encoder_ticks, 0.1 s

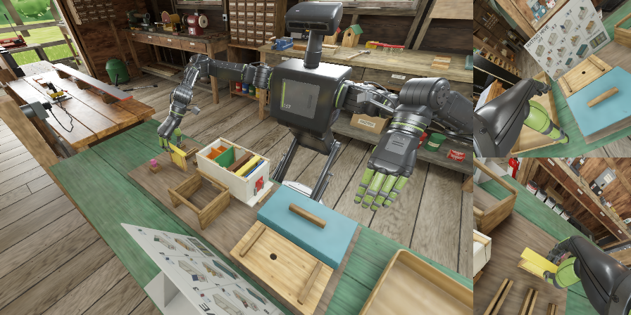R joints 111 64 -113 103 70 -58 51, 539 -329 111, 0 0 -100, 100 -8 0, 20, tips 15 27 124, 24 62 125, 6 63 126, -10 40 66, -22 39 60. L joints 101 76 -70 110 -97 87 -147, 451 364 252, 0 0 -100, -100 1 0, 96, tips 15 12 123, 21 -106 124, 4 -106 125, -13 -107 122, -28 -104 102. Torso joints 347. Base. Camera 917 359 646, -58 -51 -63, -64 77 -4
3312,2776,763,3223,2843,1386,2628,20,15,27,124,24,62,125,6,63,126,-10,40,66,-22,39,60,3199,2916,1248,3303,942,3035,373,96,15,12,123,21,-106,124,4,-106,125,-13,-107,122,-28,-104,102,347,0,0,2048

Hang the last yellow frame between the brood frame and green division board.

3320,2776,768,3224,2851,1377,2622,4,15,34,124,23,59,125,6,63,125,-10,40,63,-21,39,58,3199,2916,1248,3303,942,3035,373,96,15,12,123,21,-106,124,4,-106,125,-13,-107,122,-28,-104,102,347,0,0,2048
